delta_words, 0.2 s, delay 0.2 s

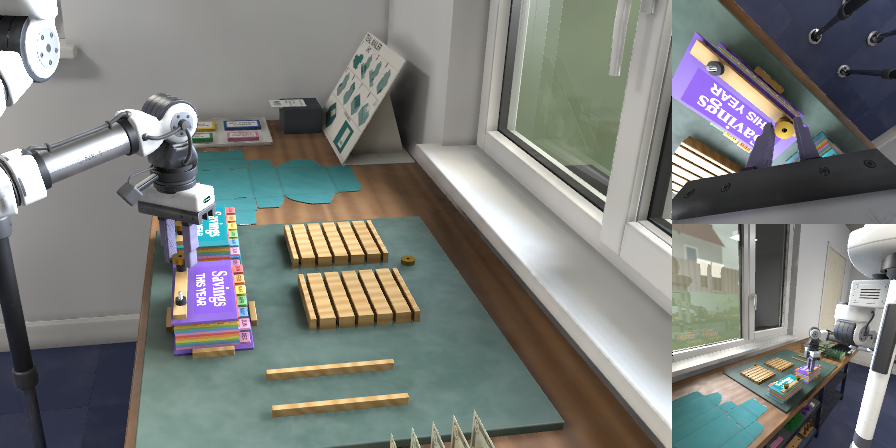R -235 525 1059, 1 100 1, -91 0 41, 27. Base. Camera 627, 1 40 92, 100 -2 0

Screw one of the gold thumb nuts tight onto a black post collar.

R right 1 near 2 ccw 20 open 7 B500500500
